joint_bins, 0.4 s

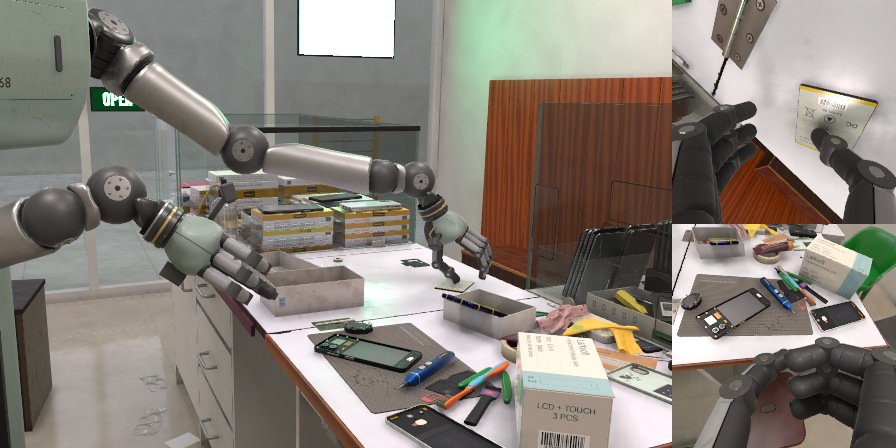R joints 4 6 -10 115 -37 -57 101, 599 -56 149, 72 40 -57, 60 -77 22, 0, tips 0 0 145, 23 11 108, 0 11 108, -23 11 108. L joints 47 17 19 37 5 -54 -38, 763 555 38, 47 23 -85, -88 17 -44, 53, tips 0 36 145, 23 -35 147, 0 -35 146, -23 -35 147. Torso joints 747. Camera 1013 -813 417, -37 91 -20, 92 38 1

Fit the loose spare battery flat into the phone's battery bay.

128 128 128 128 128 128 128 0 128 128 128 128 128 128 128 128 128 128 128 128 114 124 131 156 130 97 128 108 128 128 128 128 128 128 128 128 128 128 128 128 128
